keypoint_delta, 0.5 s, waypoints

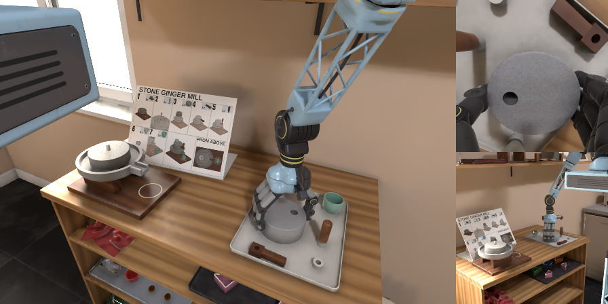R 172 548 567, 1 100 -5, -100 0 -9, 122, tips 0 -72 176, 30 68 178, 0 73 178, -30 67 178. Camera 596, 1 51 86, 100 -2 0

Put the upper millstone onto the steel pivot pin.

R500475500484501499516501502t500535500i500479501m500480502r500478501
